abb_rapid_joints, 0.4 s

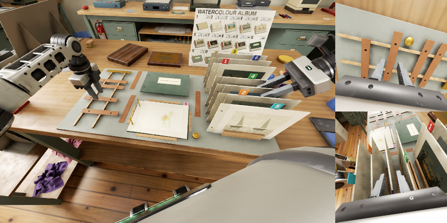R joints 68 118 -80 109 -37 67 -86, 280 -426 162, 33 63 -71, 88 -47 0, 30. L joints 76 12 -69 45 68 -93 -88, 596 137 54, 0 0 -100, 88 -47 0, 34. Torso joints 428. Base. Head -20 52. Camera 111 -26 434, 58 -21 -79, -34 -94 0
T_ROB_R: MoveAbsJ [67.7,118.5,-80.3,109.5,-36.9,67.5,-86.1], vmax, fine, tool0;
T_ROB_R: g_MoveTo 30.3;
T_ROB_L: MoveAbsJ [76.0,12.1,-69.1,45.5,67.7,-92.6,-87.7], vmax, fine, tool0;
T_ROB_L: g_MoveTo 34.0;
Set_torso [427.7];
Set_base [0.0,0.0,0.0];
Set_head [-20.0,51.9];

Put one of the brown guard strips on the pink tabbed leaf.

T_ROB_L: MoveAbsJ [74.4,11.2,-69.4,43.4,66.8,-90.3,-88.6], vmax, fine, tool0;
